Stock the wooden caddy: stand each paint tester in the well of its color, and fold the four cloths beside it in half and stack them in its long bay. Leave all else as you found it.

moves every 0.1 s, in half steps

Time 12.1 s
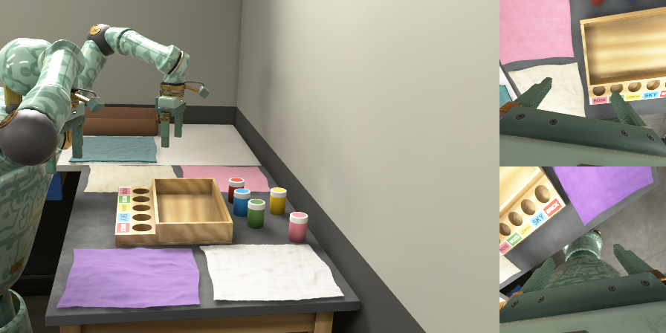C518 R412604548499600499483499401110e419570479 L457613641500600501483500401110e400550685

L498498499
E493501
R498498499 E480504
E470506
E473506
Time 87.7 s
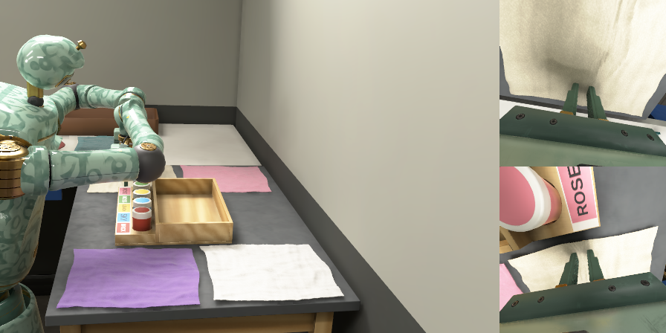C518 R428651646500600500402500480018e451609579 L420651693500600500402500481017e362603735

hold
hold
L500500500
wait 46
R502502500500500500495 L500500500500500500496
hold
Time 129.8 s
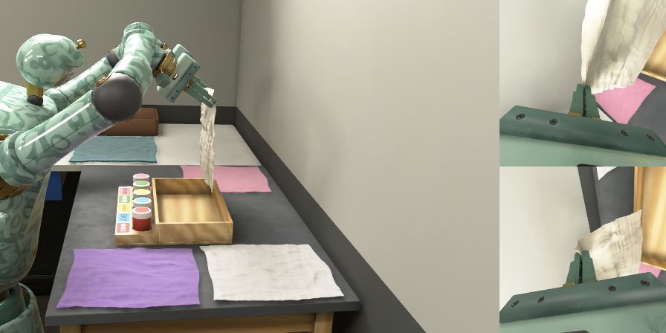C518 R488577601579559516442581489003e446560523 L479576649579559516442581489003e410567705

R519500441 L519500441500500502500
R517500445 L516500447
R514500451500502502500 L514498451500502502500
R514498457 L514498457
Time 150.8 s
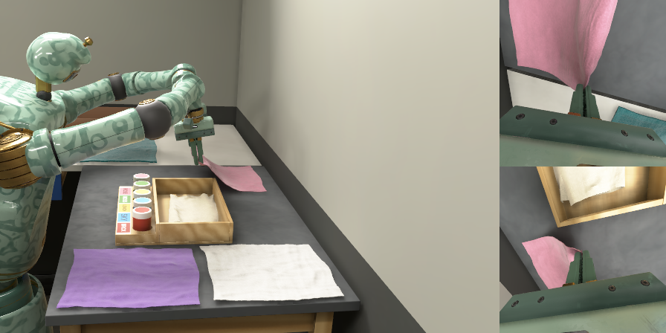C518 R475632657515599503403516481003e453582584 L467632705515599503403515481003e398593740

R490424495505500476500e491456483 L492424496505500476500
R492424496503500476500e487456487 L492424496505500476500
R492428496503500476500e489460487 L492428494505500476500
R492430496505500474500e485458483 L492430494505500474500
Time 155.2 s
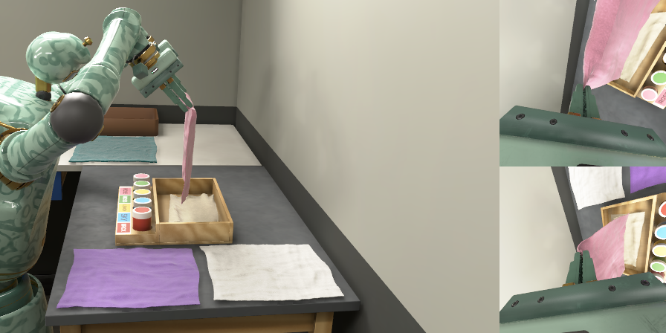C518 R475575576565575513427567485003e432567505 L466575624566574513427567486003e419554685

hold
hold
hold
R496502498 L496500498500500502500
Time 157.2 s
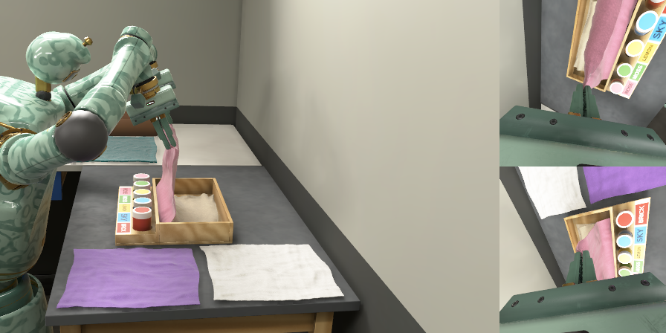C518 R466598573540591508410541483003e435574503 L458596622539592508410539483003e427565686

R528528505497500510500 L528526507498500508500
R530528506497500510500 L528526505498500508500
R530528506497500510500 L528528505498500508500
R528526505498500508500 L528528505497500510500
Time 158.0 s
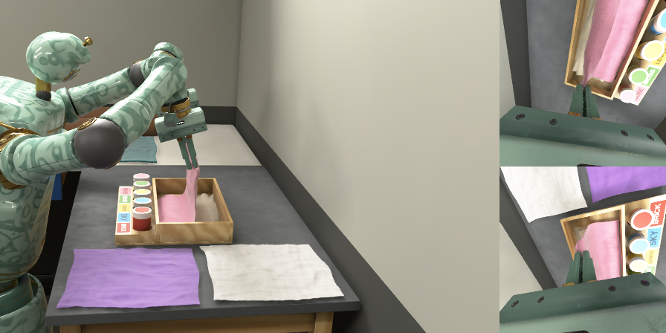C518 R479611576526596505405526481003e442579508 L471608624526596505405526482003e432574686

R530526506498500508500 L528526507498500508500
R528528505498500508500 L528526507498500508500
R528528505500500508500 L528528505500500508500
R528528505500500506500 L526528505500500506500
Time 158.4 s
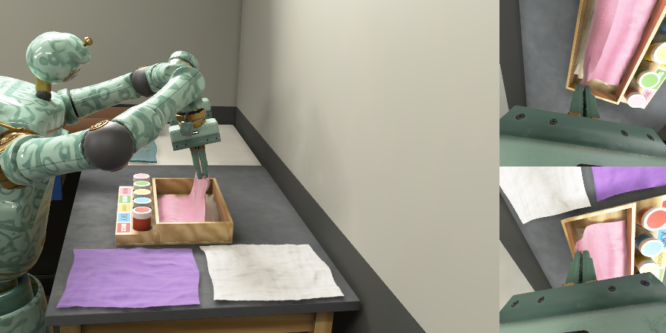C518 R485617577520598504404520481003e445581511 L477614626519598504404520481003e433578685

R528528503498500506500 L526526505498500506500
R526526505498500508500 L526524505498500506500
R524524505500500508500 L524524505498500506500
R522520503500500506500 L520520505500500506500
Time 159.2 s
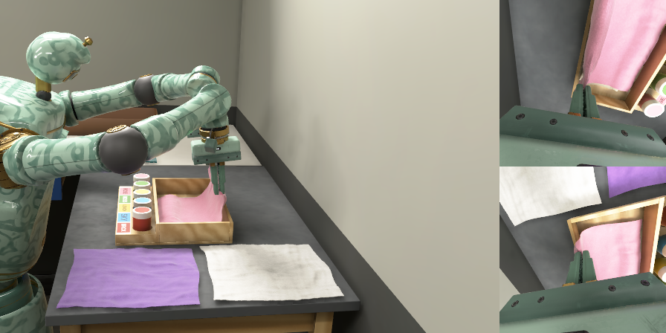C518 R494626579511599502403511481003e450584518 L486623627511599502402512481003e436584681

R504504500 L504504500
L502500500
hold
hold
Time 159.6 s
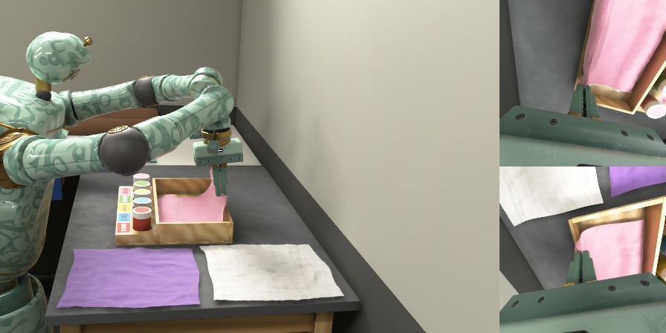C518 R495627579510599502402511481003e451585518 L487623627510599502402511481003e436584680

hold
hold
R494498500 L494500500
R490498499 L488500497
R484500497500500502500 L482502497500500502500
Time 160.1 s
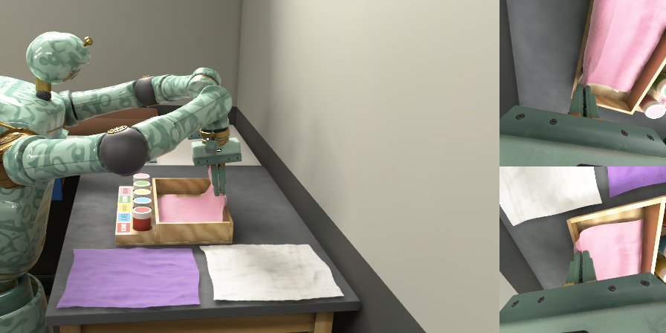C518 R494627579511599502402511481003e450585518 L486624627511599502402511481003e436584681

R480500495 L478504497
R476502495500500502500 L474506495498500502500
R472504495500500502500 L470506492498500502500
R468508494 L466510492
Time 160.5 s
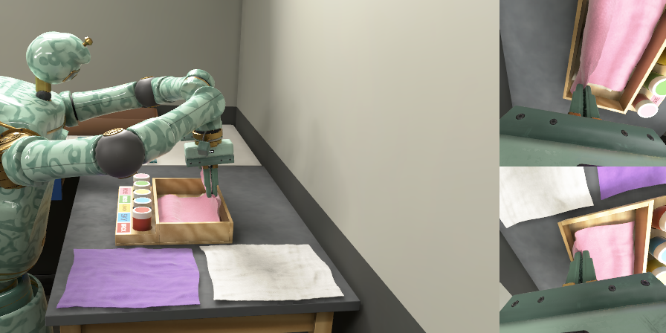C518 R489628578509600502402509481003e449585515 L480625626509600502402509481003e436586683

R468512492500500504500 L466514492500500504500
R470516494 L466518494
R470518494 L466520494
R470520494500500502500 L468522494500500502500
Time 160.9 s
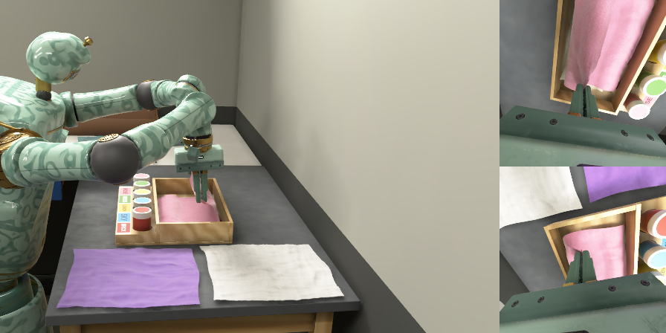C518 R483631576508600502402508481003e447587512 L473629625508600501402508481003e436588686

R470522494 L468524494
R472522495 L470526494500500502500
R474522497500500502500 L472526495500500502500
R474524497 L472526495500500504500
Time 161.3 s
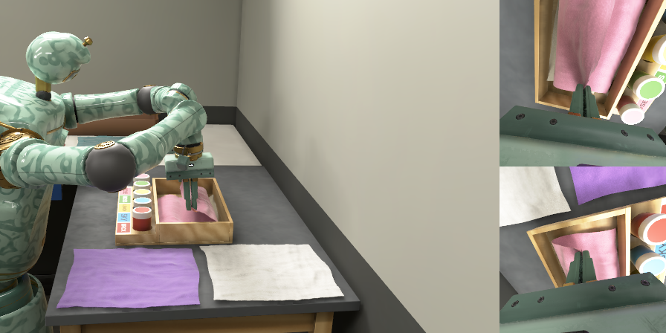C518 R478636575507600502402507481003e446590509 L468634624507600501402507481003e436592688

R474526495500500504500 L472526495
R474524495 L472528495
R474524495 L472528495500500502500
R476520497498500502500 L476524497
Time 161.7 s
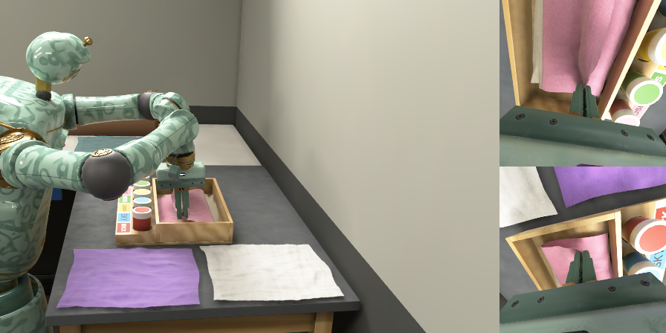C518 R473641574505600502402506481003e445593506 L462640622505600501402505481003e437597689

R480518497 L478520497500500504500
R482516497500500502500 L482518497
R486512497500500502500 L484514497
R490506497 L490508497
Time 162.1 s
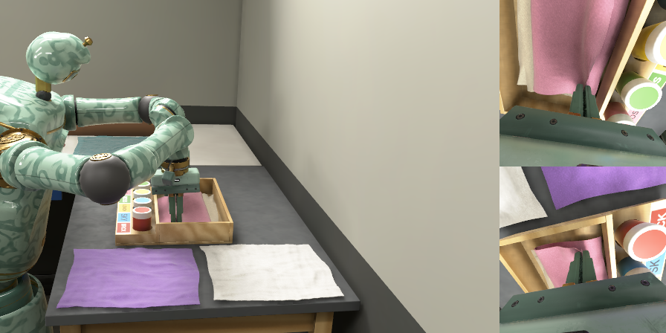C518 R469645574504600501402504481003e444595505 L458645622504600501402504481003e437600690

R492504500 L492506500
hold
R498500500
hold
hold
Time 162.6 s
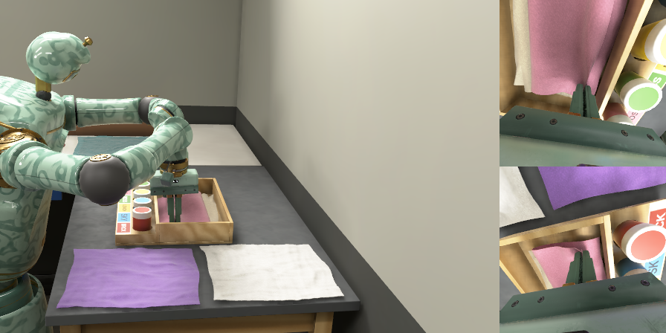C518 R468645574504600501402504481003e444595505 L458645622504600501402504481003e437601690

R498500500500500500511 L498498498500500500511
hold
R498498500500500500514 L498498500500500500510
R496498500
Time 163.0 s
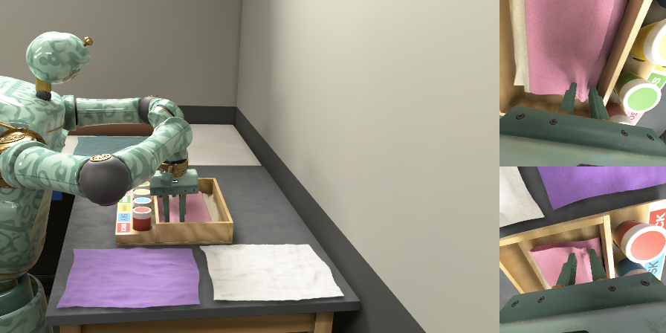C518 R468646574504600501402504481024e444595505 L458645621504600501402504481024e437601690

R496498500500500500504 L496500500500500500504
L496498500
R498496500 L496496500
R498492500 L498492500
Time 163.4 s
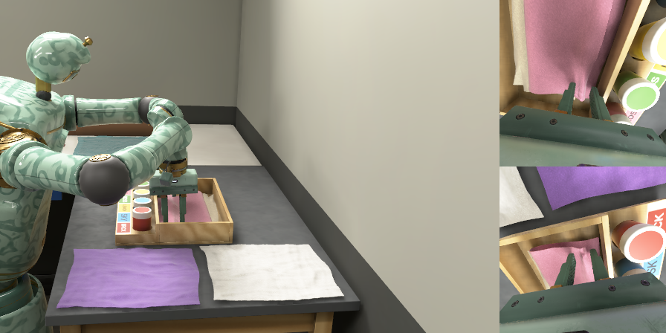C518 R468645573504600501402504481028e444595504 L457645622503600501402504481028e437601690

R498488500 L498488500
R498480500 L498480500
R500472500 L500472500
R498460500500500502500 L502462500498500502500
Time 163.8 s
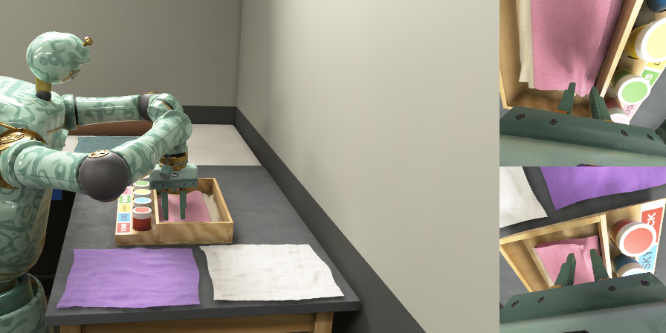C518 R468641573504600501402504481028e444593505 L457640622503600501402504481028e437598689

R498452500500500506510 L504452502498500506510
R502446500500500506500 L508446504498500506500
R508446500498500506513 L514444503500500506513
R512450503498500506500 L518450503500500506500
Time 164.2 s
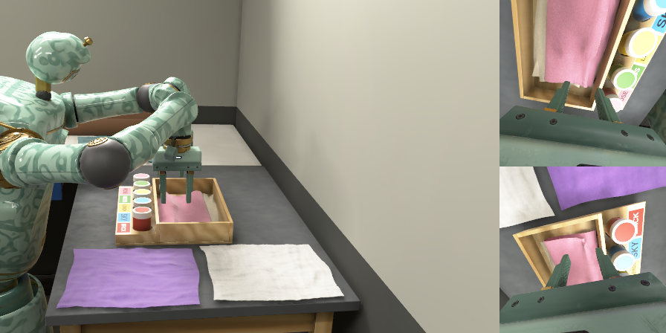C518 R469630574499600500402499481048e444588507 L460629622499600500402499481048e436591688

R514458503500500506504 L520458503500500506504
R512470503500500504500 L516472505
R508482500 L512482503500500502500
R504490502500500502500 L506490502
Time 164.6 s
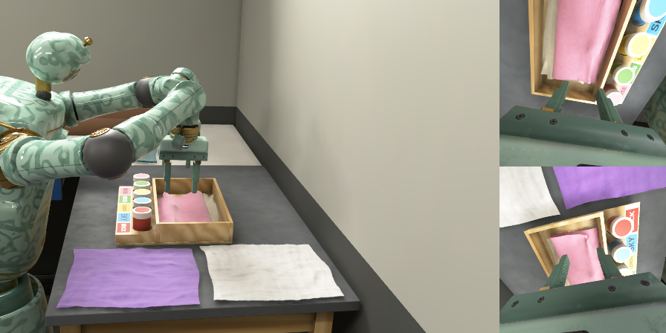C518 R471624574496600500402496481052e445584509 L463624623496600500402496481052e435586686

hold
hold
hold
hold
B500494500
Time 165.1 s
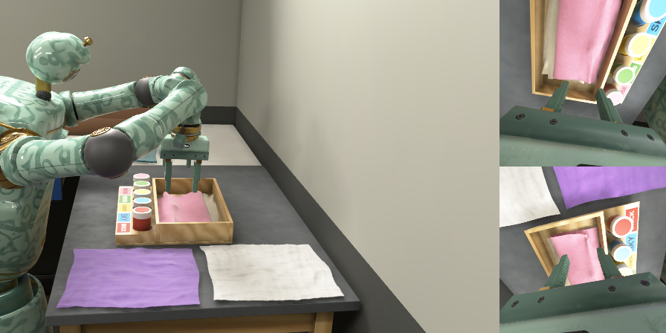C518 R472624574496600500402496481052e445584510 L463624623496600500402496481052e435586686

B500484500
R498500496 B499472500
B499462500
L498498496 B499453500
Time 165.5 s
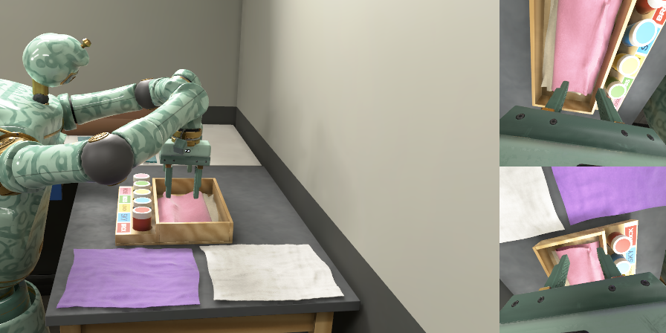C518 R474624562496600500402496481052e447584499 L465624610496600499402496481052e437586676

B499447500
B499442500
B499439500
B499439500
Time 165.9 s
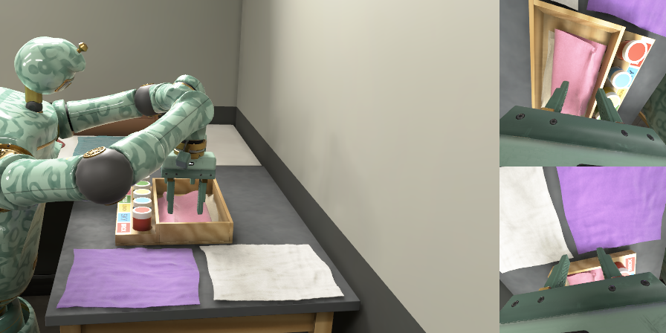C518 R477624540496600500402496481052e451584476 L469624589496600500402496481052e441586652

B499441500
B499446500
B500453500
B500461499
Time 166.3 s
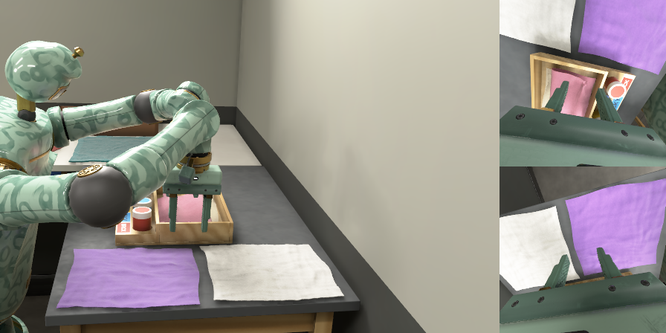C518 R482624515496600500402496481052e455584453 L474624564496600500402496481052e445586630

B499471499
B499482500
hold
L498498504498500500500
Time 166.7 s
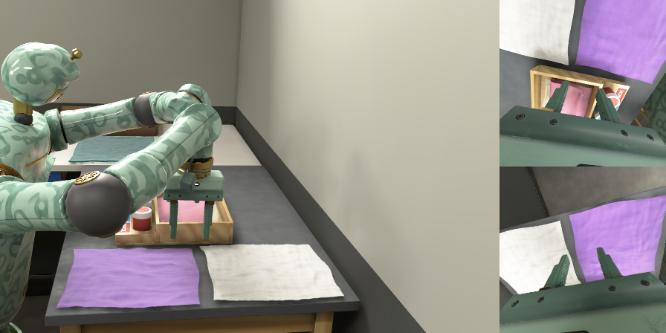C518 R483624509496600500402496481052e456584445 L475624558496600500402496481052e447586621

hold
hold
hold
hold
hold
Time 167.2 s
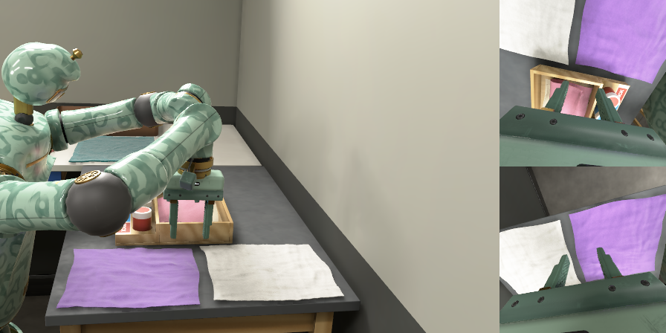C518 R483624509496600500402496481052e456584445 L475624558496600499402496481052e447586622

R498506492 L500506492
R501514484 L503514484
R501522472 L503524476
R504530466 L506530468
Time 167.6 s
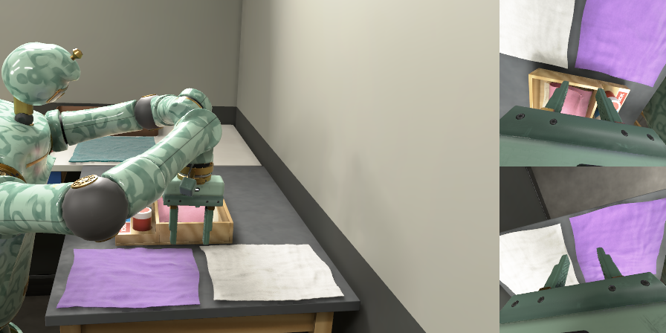C518 R483627506496600500402496481052e455585442 L475627555496600499402495481052e448588619

R502542460 L508542464
R502552460498500500500 L508552464
R502560470 L505560474
R501562484 L501562484
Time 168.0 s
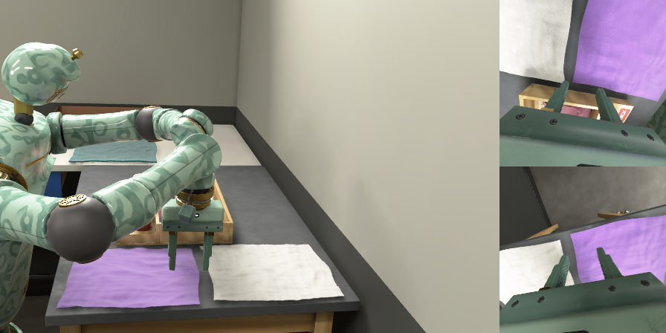C518 R484636499496600499402495481052e452591437 L477636549495600499402495481052e450594613

R500554492 L500554492
R500544496 L498542496
R498530496 L498530498
R498520498 L500520498
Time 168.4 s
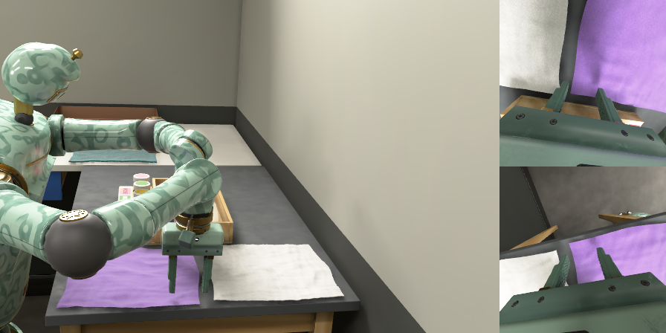C518 R484648498495600499402495481052e451596435 L477647547496600499402495481052e450601613

L500510498
hold
hold
hold
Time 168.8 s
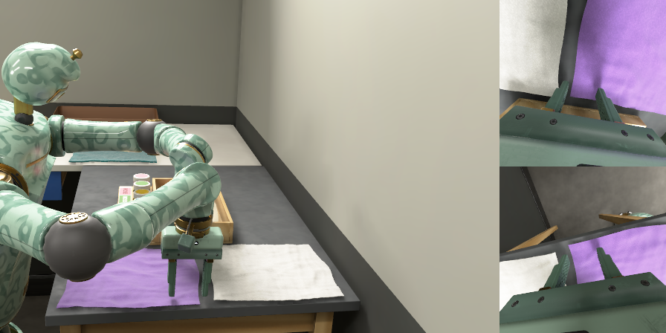C518 R484649498496600499402496481052e451596435 L477649547496600499402496481052e450602613

R498506500 L498504500
R498512502 L498512500
R498514502 L500514500
R500512500 L500512500
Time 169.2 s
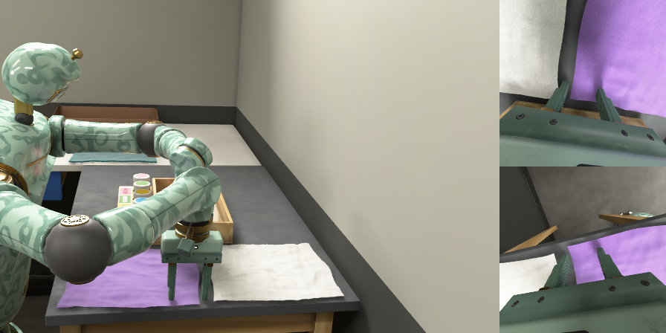C518 R484651498496600499402495481052e451597435 L477651547496600499402496481052e450603613

R500508500 L498508500
R498506500 L498504500
L498504500
hold
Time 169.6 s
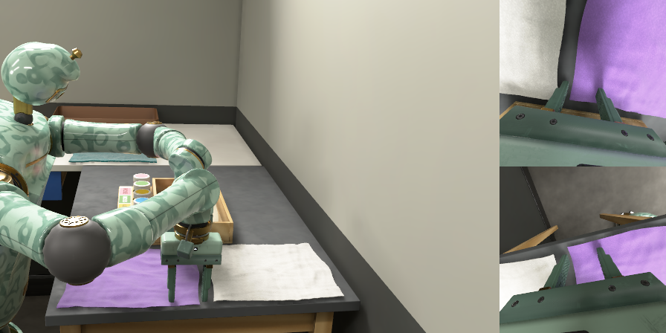C518 R484652498496600499402496481052e451598435 L477651547496600499402496481052e450604613

hold
R496504500500500502495 L496504500500500502495
R494504500500500502490 L494502500500500502490
R492504500 L492502498
R490504497500500502493 L488502497500500502494
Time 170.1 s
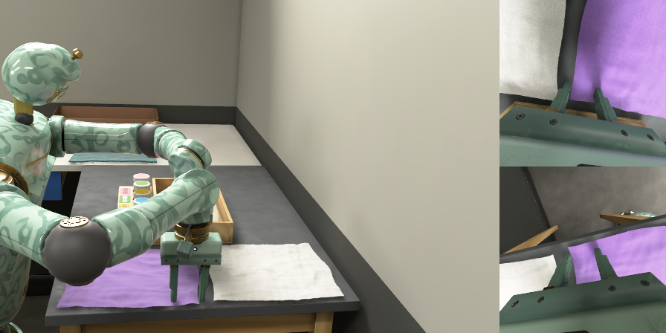C518 R484652498497600499402496481043e451598435 L477651547496600499402496481043e450603613

R488504497 L488502497
R490504497500500502496 L490502497500500502494
R490504497 L490502497
R490504497500500500495 L490502497500500502495
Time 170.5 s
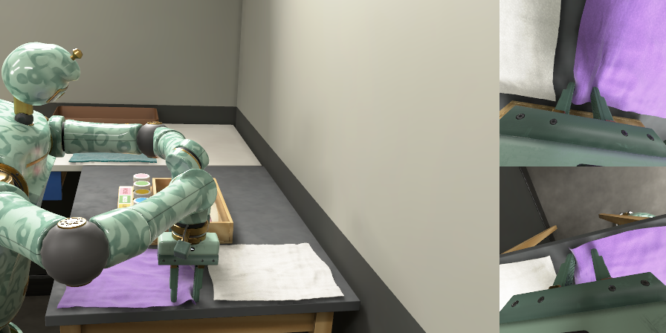C518 R483652498496600499402496481031e451598434 L476651547496600499402496481032e450604613

R490504497 L490502497
R492504500500500500496 L492502498500500500496
R490504497 L490502497
R492504498500500500496 L492502498498500500495
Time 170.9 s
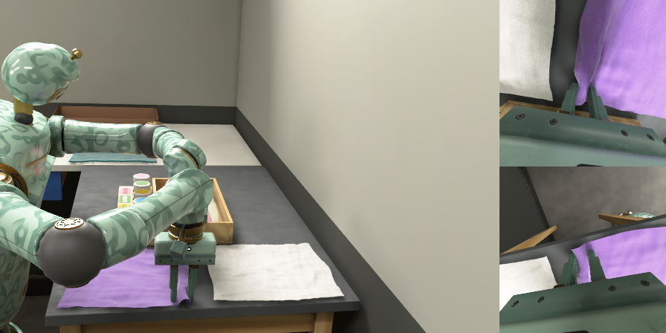C518 R481652497496600499402496481021e450598433 L474651546496600500402496481021e450604613

R490504497 L490502497
R492504500500500502495 L492502498500500502496
R490504497 L492502498
R492504498500500500496 L492502498500500500496
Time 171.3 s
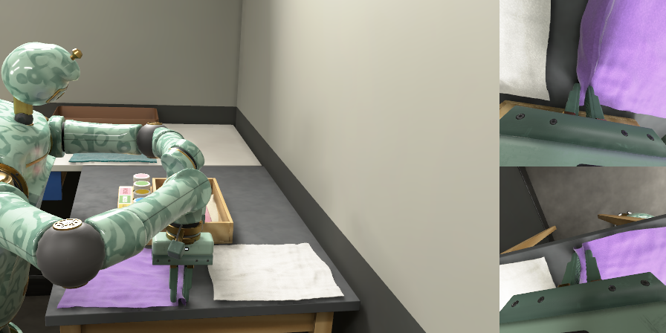C518 R480652497496600499402496481012e449598433 L473651546496600499402495481012e450604613

R490504497 L490502497
R488504497500500502495 L490502497500500500495
R488504497500500502495 L490502497500500500495
R488504497500500502495 L490502497500500500495
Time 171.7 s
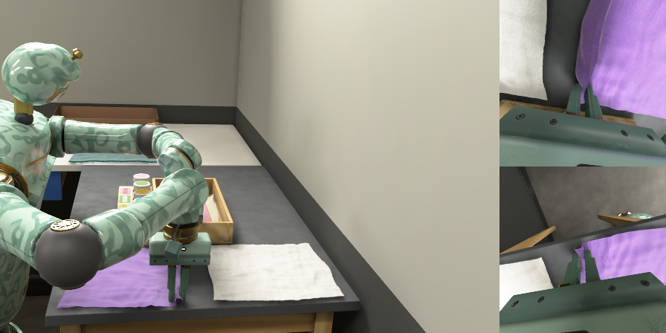C518 R479652497496600499402496481010e449598432 L472651546496600499402496481010e450604614

L492502500500500502495
R494504500
hold
hold
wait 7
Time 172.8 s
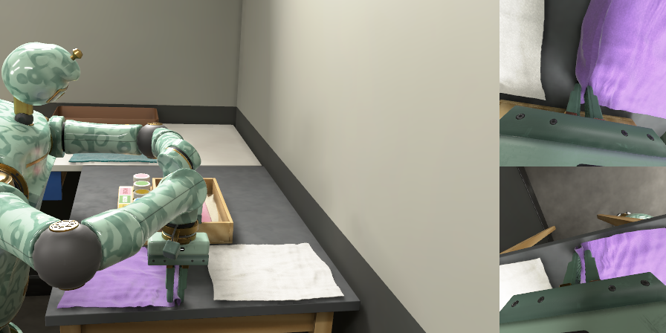C518 R478652497496600499402496481009e449598432 L471651546496600499402496481009e450604614

R496500500 L496498500
R496494500500500500500 L496494500500500500500
R498486500 L498486500
R502478500 L498478500500500498500
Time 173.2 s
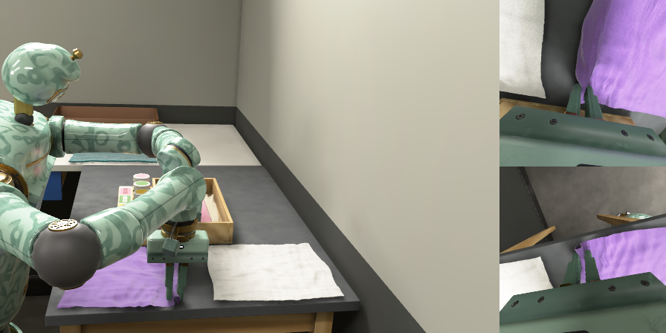C518 R478650497496600499402496481010e448598432 L471650546496600499402496481009e450604614

R502472500500500498500 L498472500500500496500
R502470500500500496500 L498470500502500496500
R500470500502500494500 L500468502502500494500
R498470500502500492500 L498470500502500494500
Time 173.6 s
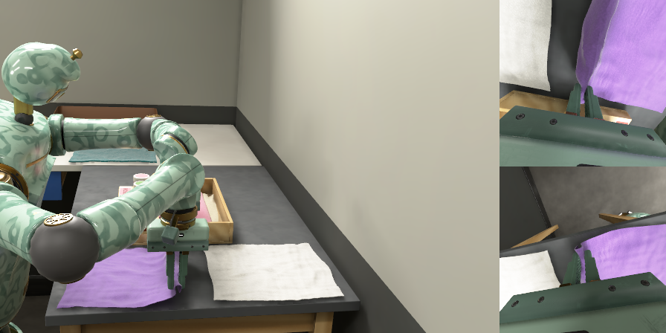C518 R478644497499600500402500481010e448596432 L471643546500600500402500481009e450599614

R498474500500500494500 L498474500500500494500
R498478500500500494500 L498480500500500494500
R500486502 L500486500
R500490500 L500490500
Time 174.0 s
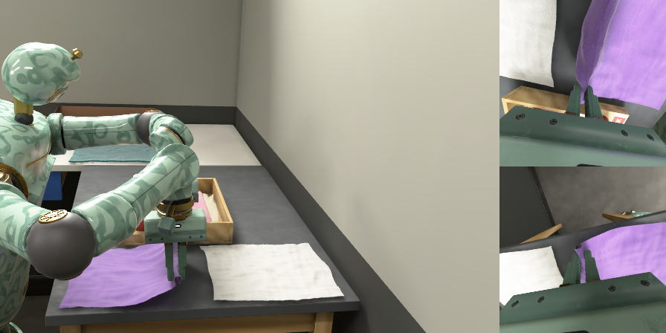C518 R478640497503600501402503481010e447594431 L471640546503600500402503481009e450596614

L500494500500500498500
R498498500
hold
hold
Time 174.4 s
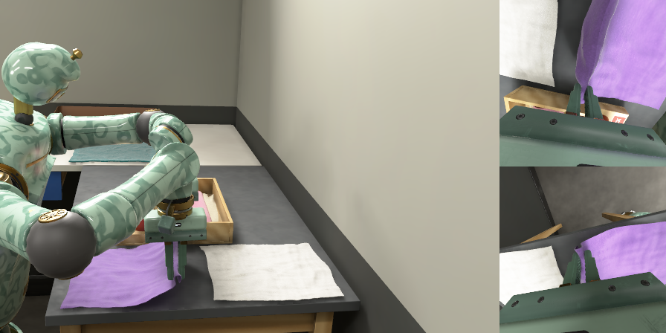C518 R478640497503600501402503481010e447594431 L471639546504600500402504481009e450595614

R500494500500500496500 L498494500500500498500
R500488500 L498488500502500496500
R500480500502500494500 L500482500502500494500
R500476500502500492500 L500476500502500492500
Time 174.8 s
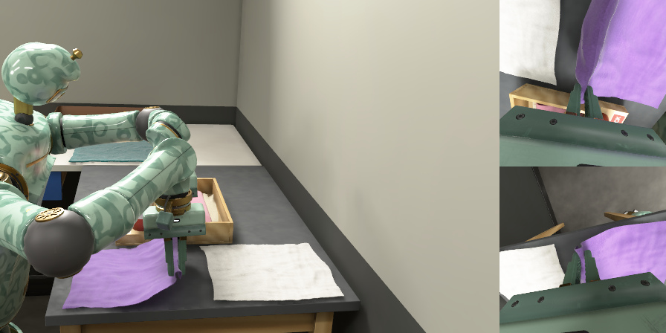C518 R479637497507600502402507481010e446593431 L471637546507600501402507481009e450594614

R502468502503500488500 L500468502501500490500
R502462502503500486500 L500462502503500488500
R502456502503500484500 L502456502503500484500
R504452500503500484500 L502452500503500482500
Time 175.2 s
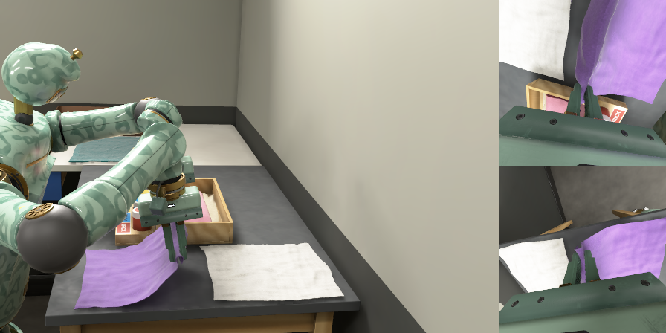C518 R479630497515599503403516481009e444591430 L471630546515599503403515481009e448588614

R504444500503500482500 L502444500503500480500
R504436500503500478500 L502438500505500478500
R504432500505500476500 L502432500505500476500
R506430502505500474500 L504430500505500474500
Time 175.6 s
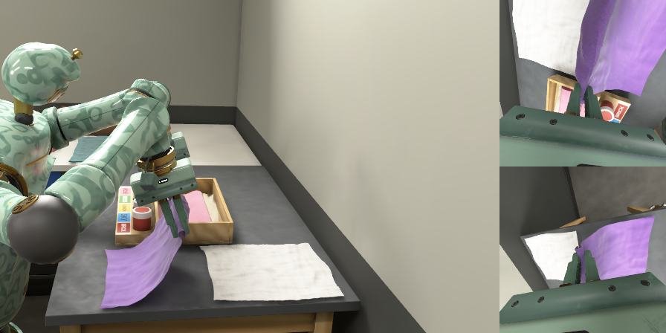C518 R481616497532594507407533482009e442588429 L472615546533594506407533482009e445578613

R510432503505500474500 L508430502505500474500
R510430503505500474500 L512432503505500474500
R512430503505500474500 L512432503505500474500
R512430503503500472500 L510430503505500472500e478460495
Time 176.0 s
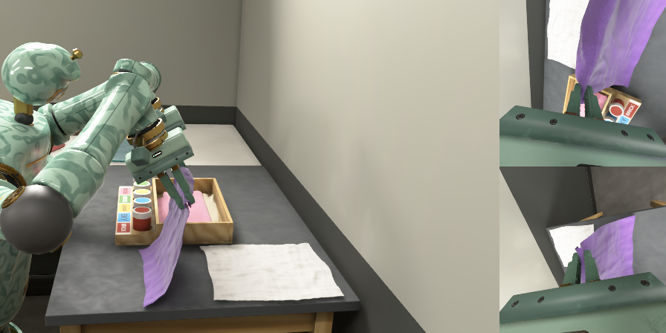C518 R483602498549586510415550483005e440584428 L475601546550586510415551484009e441567612

R512432505503500472500 L512430505505500472500
R510432505505502474500 L512432505505500474500
R512432507505500476500 L514432509505500476500
R515432513505500478500 L513432513503500478500
